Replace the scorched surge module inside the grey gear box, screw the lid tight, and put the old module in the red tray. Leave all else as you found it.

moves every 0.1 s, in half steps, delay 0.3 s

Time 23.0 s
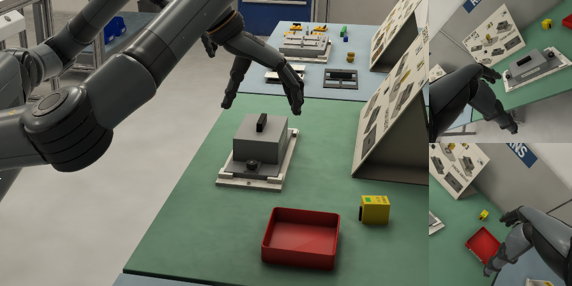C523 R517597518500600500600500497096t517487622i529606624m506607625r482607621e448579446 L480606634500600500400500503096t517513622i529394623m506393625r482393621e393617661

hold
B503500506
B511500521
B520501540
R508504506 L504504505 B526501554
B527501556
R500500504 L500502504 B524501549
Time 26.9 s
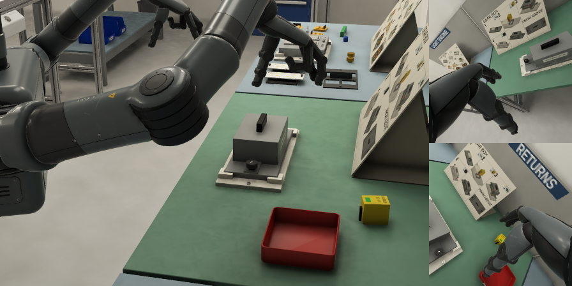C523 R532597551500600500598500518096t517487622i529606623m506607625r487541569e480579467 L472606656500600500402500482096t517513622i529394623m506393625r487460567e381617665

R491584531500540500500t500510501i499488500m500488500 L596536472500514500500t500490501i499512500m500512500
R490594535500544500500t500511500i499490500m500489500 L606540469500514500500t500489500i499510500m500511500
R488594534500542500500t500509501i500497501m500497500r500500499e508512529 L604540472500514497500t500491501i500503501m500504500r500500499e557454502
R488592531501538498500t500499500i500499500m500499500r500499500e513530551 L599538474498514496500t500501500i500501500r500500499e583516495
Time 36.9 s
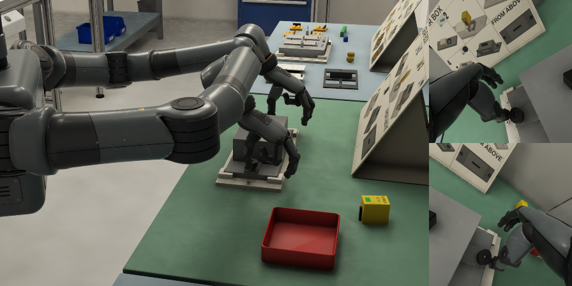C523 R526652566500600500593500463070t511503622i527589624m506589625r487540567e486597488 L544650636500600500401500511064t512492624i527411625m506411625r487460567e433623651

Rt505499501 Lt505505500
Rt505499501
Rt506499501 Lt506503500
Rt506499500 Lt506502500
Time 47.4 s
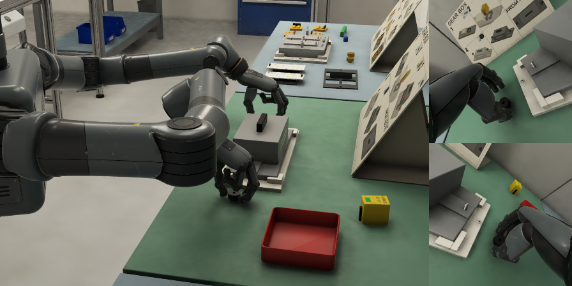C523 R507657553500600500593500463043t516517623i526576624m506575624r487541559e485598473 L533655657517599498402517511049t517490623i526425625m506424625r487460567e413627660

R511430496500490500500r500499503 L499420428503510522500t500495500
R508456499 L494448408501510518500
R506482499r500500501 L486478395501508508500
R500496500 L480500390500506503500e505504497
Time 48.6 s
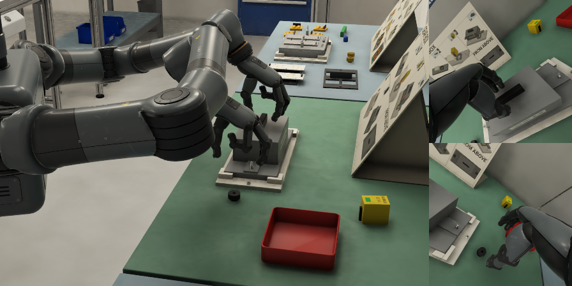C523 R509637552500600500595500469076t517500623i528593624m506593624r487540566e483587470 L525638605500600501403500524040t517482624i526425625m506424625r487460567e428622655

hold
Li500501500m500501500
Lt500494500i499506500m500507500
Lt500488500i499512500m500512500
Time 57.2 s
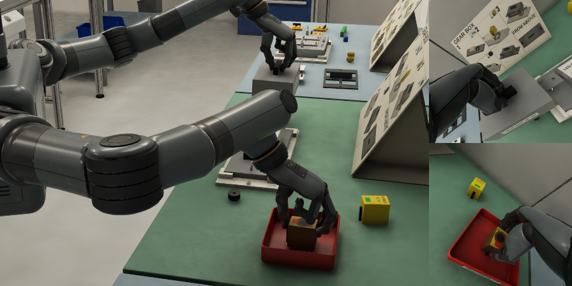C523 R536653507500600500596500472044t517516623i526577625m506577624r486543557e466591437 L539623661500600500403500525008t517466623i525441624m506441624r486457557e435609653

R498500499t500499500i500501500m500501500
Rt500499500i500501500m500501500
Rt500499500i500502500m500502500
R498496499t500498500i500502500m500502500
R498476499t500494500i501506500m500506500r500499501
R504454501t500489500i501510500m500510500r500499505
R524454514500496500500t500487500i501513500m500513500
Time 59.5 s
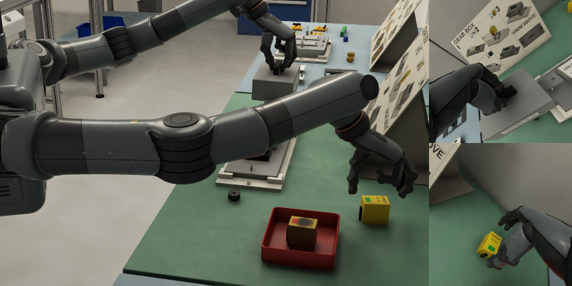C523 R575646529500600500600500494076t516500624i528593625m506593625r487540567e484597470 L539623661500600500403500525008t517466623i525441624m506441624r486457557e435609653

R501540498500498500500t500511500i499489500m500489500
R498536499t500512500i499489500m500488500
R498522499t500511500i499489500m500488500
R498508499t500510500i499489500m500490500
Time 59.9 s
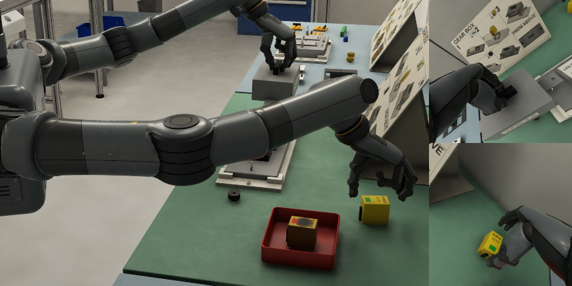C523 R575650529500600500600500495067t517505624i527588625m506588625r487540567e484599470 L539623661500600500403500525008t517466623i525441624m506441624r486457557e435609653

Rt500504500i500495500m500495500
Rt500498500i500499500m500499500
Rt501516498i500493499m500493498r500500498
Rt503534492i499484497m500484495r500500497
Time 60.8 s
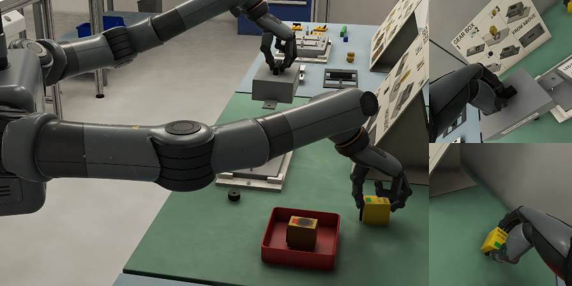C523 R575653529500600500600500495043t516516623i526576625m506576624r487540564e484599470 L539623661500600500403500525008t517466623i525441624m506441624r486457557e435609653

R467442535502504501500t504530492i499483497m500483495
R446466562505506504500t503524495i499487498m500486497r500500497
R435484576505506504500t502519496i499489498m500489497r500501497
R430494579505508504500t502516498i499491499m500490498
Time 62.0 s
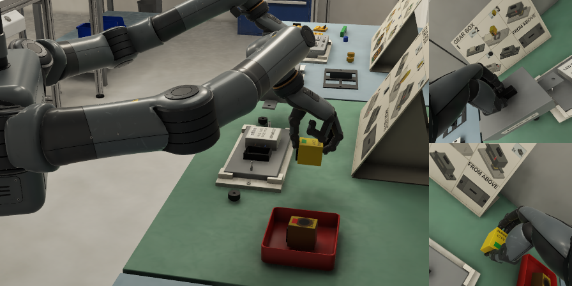C523 R544636566495600508598506484044t517515624i526575625m506575625r486542556e485589486 L539623661500600500403500525008t517466623i525441624m506441624r486457557e435609653

R441500565503506502500t503530493i499485497m500485495
R451504556503504502500t503527494i499487497m500486496
R465516538503504502500t503525495i499488498m500487496
R477524523t503524496m500488497e498518519
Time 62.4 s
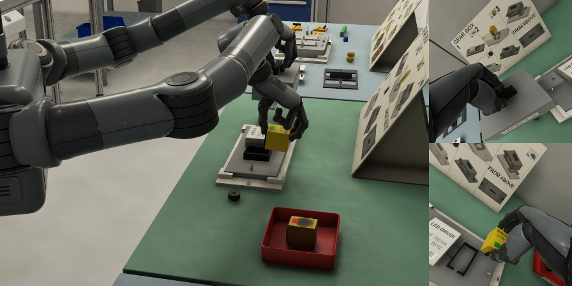C523 R528637585493599511597509478044t516515624i526575625m506575625r486542556e484588498 L539623661500600500403500525008t517466623i525441624m506441624r486457557e435609653

R490518510t502523496i499489498
hold
Rt502523496m500489497
Rt502525495i499488498m500488496
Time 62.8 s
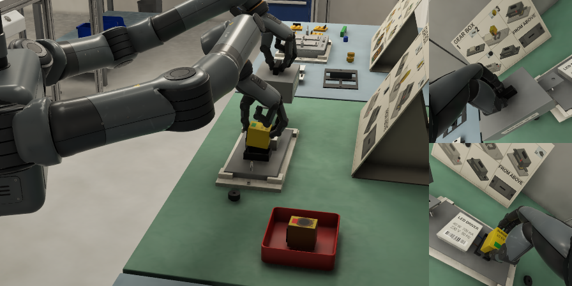C523 R522640592492599512597511477044t517515624i526575625m506575625r486542556e483591503 L539623661500600500403500525008t517466623i525441624m506441624r486457557e435609653

Rt503528494i499487498m500486496
R500504497t503529494
R500508497t503530493i499486497
R500510497500498497500t503529493
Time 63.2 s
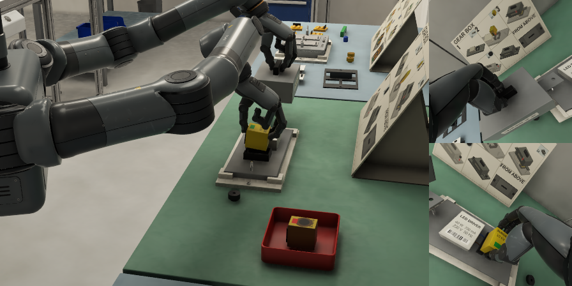C523 R522641592492599512597511477044t517515624i526575625m506575625r486542556e483591503 L539623661500600500403500525008t517466623i525441624m506441624r486457557e435609653

R500508497t503528494
R502504494500500500500
R503500492
R500502497491500495500
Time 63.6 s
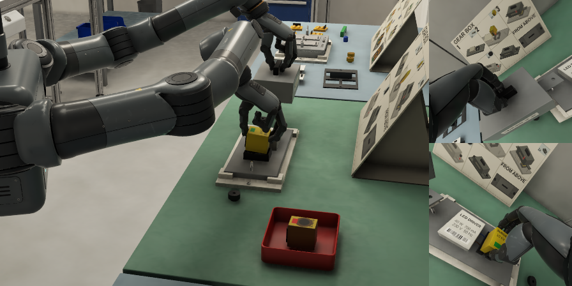C523 R523643591493599512597509478044t517515624i526575625m506575625r486542556e484592503 L539623661500600500403500525008t517466623i525441624m506441624r486457557e435609653

R495506506482500488500t502527494i499488497m500487496
R493512509482500488500
R494516508488500493500
R498518503495500496500
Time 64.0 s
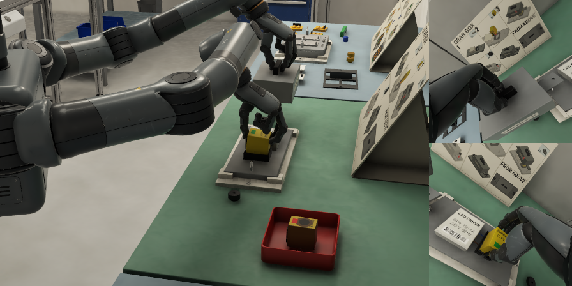C523 R522644591497600506597505477044t517514624i526575625m506575625r486542556e483591506 L539623661500600500403500525008t517466623i525441624m506441624r486457557e435609653

R497516500t502530494i499486498m500486496
R496508499
R497506498
hold
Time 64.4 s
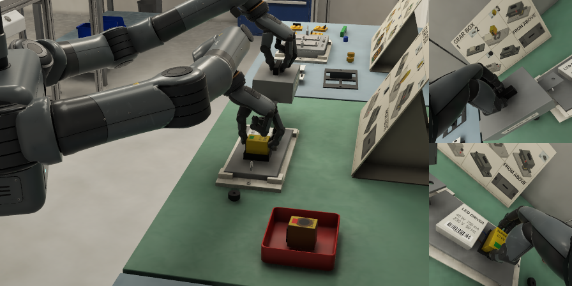C523 R522647592500600500597500477044t517515624i526575624m506575625r486542556e482591510 L539623661500600500403500525008t517466623i525441624m506441624r486457557e435609653

Rt502528494i499486497
R498506499t502521496i499490498m500490497
R498504499t500507499i500497499m500496499
R498500499t500499500i500501500m500501500
Rt500499500i500501500m500501500
Rt500499500i500502500m500502500
Rt500498500i500502500m500502500
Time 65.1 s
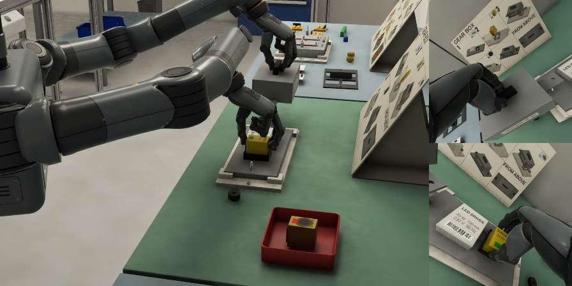C523 R522647592500600500597500477048t516513624i526577625m506577625r486542556e482591510 L539623661500600500403500525008t517466623i525441624m506441624r486457557e435609653

R498496499t500495500i501506500m500506500r500499502 L498496493
R496476492500502500500t500492500i501508500m500509500r500499505 L490496467e485504509
R492456481t501495500m500507500r500500506 L483494438e476510514
R480462454500504500500t501498500r500499505 L477492416e476510514
R471482426500508500500t500501500r500499505 L474492403
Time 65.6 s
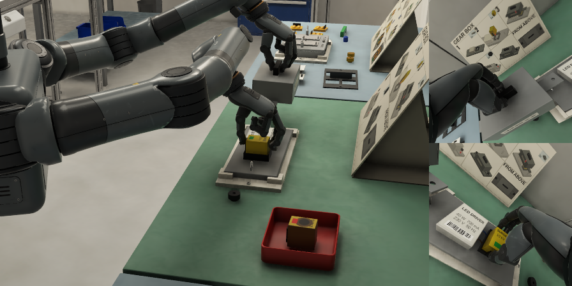C523 R522644591500600500597500476061t516507624i527584625m506584625r487541559e482590509 L538623656500600500403500525008t517466623i525441624m506441624r486457557e433609654

R468496408500510500500r500499504 L474494400
R465504403500510500500t500501500 L476496402
R463508402499510502500r500500502 L474496403
R462510403499510502500e500508416 L474496403
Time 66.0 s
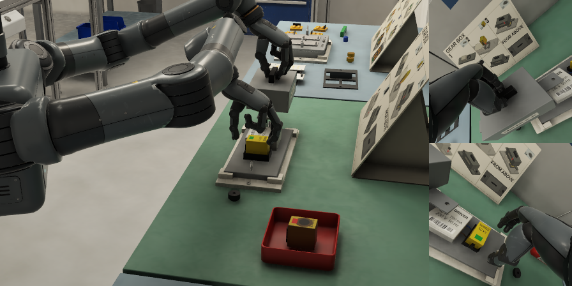C523 R516641575501600500596499471063t517507624i527586625m506586625r487541565e484587496 L532623636500600500403500525008t517466623i525441624m506441624r486457557e429612656

R466520414499510502500e497512426 L476496405
R473534431499508502500 L478496409
R485546460 L481504424
R494550488499502502500 L485518442
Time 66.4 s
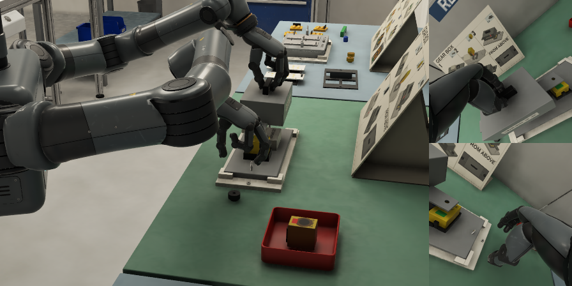C523 R509643558501600501594500465063t517507624i527586625m506586625r487541567e484587477 L528623617500600500403500524008t517466623i525441624m506441624r486457557e429614656

R497532500 L491530470
R499510502 L495534491t503479492m500512494
L497522498
hold
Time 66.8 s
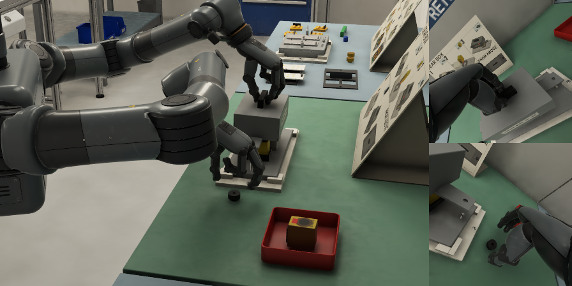C523 R507653553500600500593500463063t517507624i527586625m506586625r487541567e484591473 L524628604500600500403500524008t517466623i525441624m506441624r486457557e431617654

hold
L500502497498502499500
L501508498498502496500
L500510500
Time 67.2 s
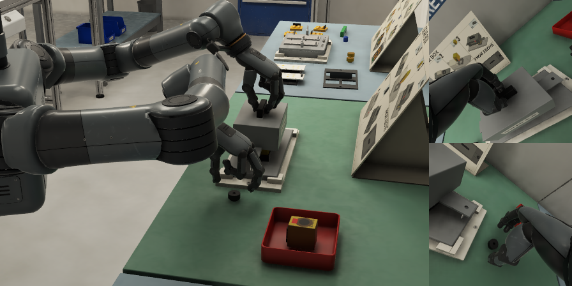C523 R507652553500600500593500463063t517507624i527586625m506586625r487541567e484591474 L524630604500600500403500525008t517466623i525441624m506442624r486457557e430619654

L497508500
L498508499
L498508499
L498508499
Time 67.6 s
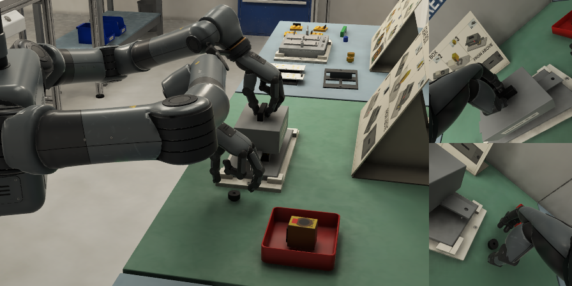C523 R507652553500600500593500463063t517507624i527586625m506586625r487541567e484591474 L524633604502600499403502525008t517466623i525441624m506442624r486457557e429620655

L498506499
L498502499
hold
hold
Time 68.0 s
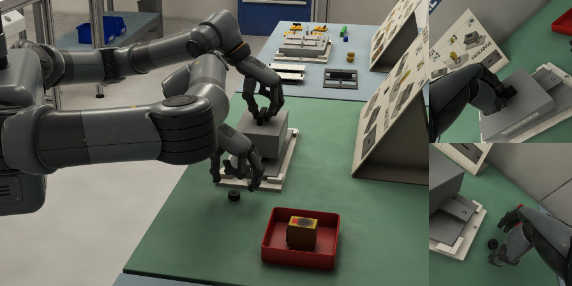C523 R507652553500600500593500463063t517507624i527586625m506586625r487541567e484591474 L524636604502600499403502525008t517466623i525441624m506442624r486457557e428621655

hold
L498504499501500498500
L498510499
L497512500501500498500
L498510499
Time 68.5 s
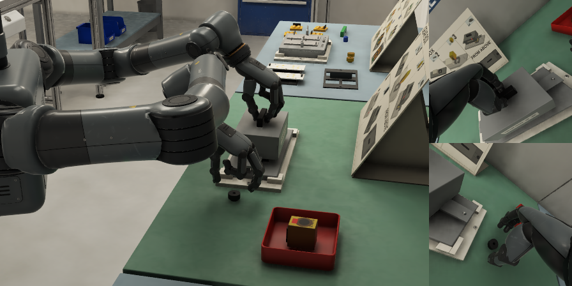C523 R507652553500600500593500463063t517507624i527586625m506586625r487541567e484591474 L524637603502600499403502526008t517466623i525441624m506442624r486457557e428622655

L498504499
hold
hold
L498498499t501489497i500507498m500506498
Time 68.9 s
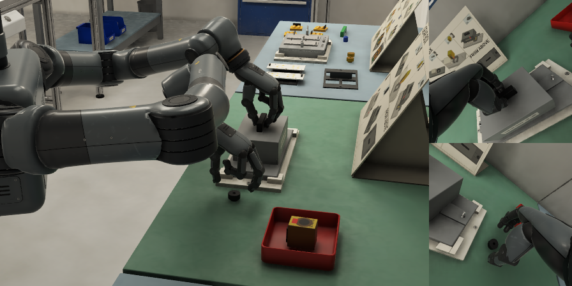C523 R507652553500600500593500463063t517507624i527586625m506586625r487541567e484591474 L524639604503600500403503526008t517466623i525441624m506442624r486457557e427623655

Lt500499500i500501500m500501500
Lt500501500i500499500m500499500
Lt500501500i500498500m500498500
L500498500t500502499i500498499m500498499
L499496504t500502500i500497500m500497500
L501484524500498500500t500509500i501491500m500491500r500501504
L504476549502496501500t500513500i501486500m500486500r500501505
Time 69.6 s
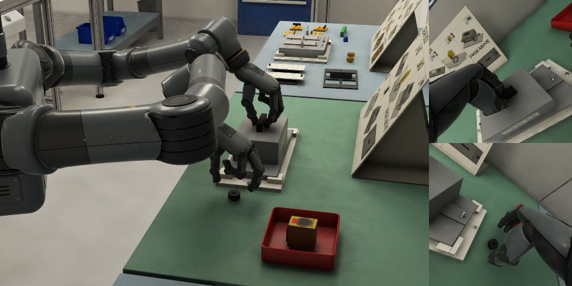C523 R507652553500600500593500463063t517507624i527586625m506586625r487541567e484591474 L524639603503600500403503526013t517469623i525439625m506439625r486457557e427623655

L507482575500494503500t500517500i502483500m500483500r500501505
L508494593499492502500t500516500i502484500m500484500r500501505
L510500600500492500500m500489500r500501505
L509502601502492501500r500501504
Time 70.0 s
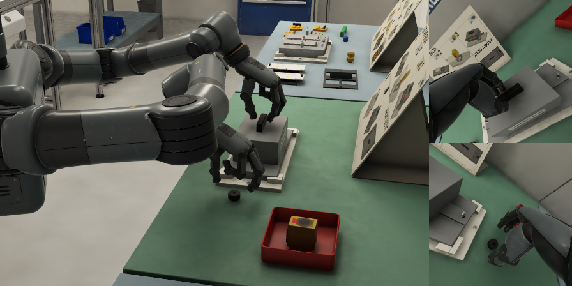C523 R507652553500600500593500463063t517507624i527586625m506586625r487541567e484591473 L525635611503600500403502524033t517478623i526429625m506429625r487458560e425620657

L509502599500492503500t500502500
L510502597499492502500e488484509
L510508597500492500500
L508516593502492501500
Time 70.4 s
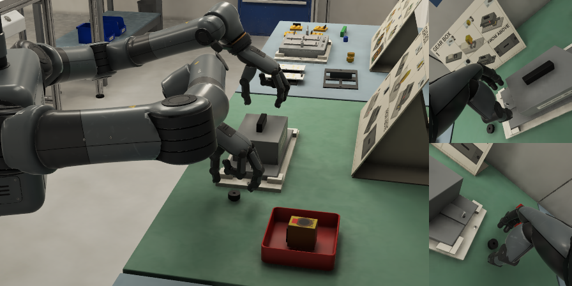C523 R507652553500600500593500463063t517507624i527586625m506586625r487541567e484591474 L527636633501600500402501518059t517491623i527416625m506415625r487459566e421618659

L505538568502494501500
L505560539
L502564517
L499554504
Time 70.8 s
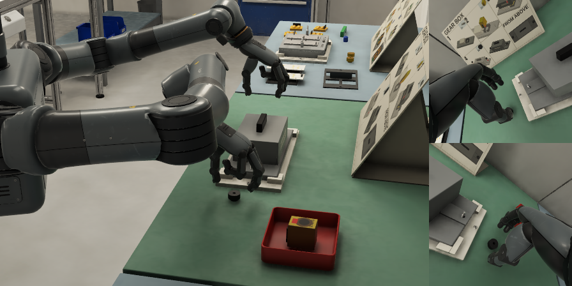C523 R507652553500600500593500463063t517507624i527586625m506586625r487541567e484591474 L529638654500600500401500512060t517492623i527415625m506415625r487459566e419617660

L498530499
L498508499
hold
L500500500
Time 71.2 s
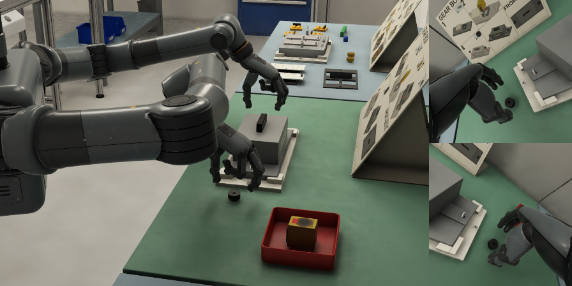C523 R507652553500600500593500463063t517507624i527586625m506586625r487541567e484591474 L529651657500600500401500512060t517492623i527415625m506415625r487459566e418621660

R500504500t500503500i500497500m500497500 L500504500t500496500i500503500m500503500
R500524497t500509500i499492500m500491500 L499524504t500490500i499509500m500508500
R499544494500498500500t500512500i499488500m500488500 L499544507t500487500i499512500m500512500
R498540496t500511500i499488500m500488500 L500542503t500488500i499512500m500512500
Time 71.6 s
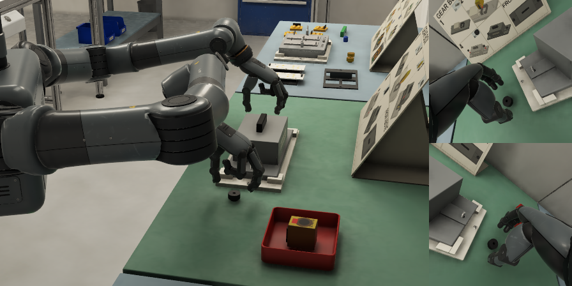C523 R507653553500600500593500463062t517507624i527586625m506586625r487541567e484591474 L530652657500600500401500511059t517491623i527416625m506415625r487459566e418621660

R500524500t500510500i499488500m500487500 L500524500t500490500i499512500m500512500
R500510500t500509500i499488500m500488500 L500510500t500491500i499510500m500511500
Rt500510500i500495500m500494500 Lt500492500i500505500m500505500
Rt500510500i500495500m500496500 Lt500497500i500504500m500504500
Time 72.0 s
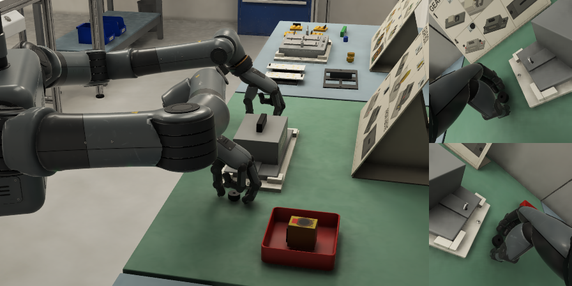C523 R507660552500600500593500464036t516519624i526572625m506571625r487541567e485594473 L530659658500600500401500512031t517478623i526430625m506429625r487459566e417624659

Rt501510498i500494499m500494498r500500499 Lt500501500i500501500m500501500
Rt502520494i499487497m500489496r500500497 Lt501492498i500506499m500506498r500500499
R502502497t503525490i499485495m500485494 L500498500t502481494i499510497m500510496r500500497
R501480498t502522492i499488496m500489495r500500497 L500478500t503474490i499513495m500512494
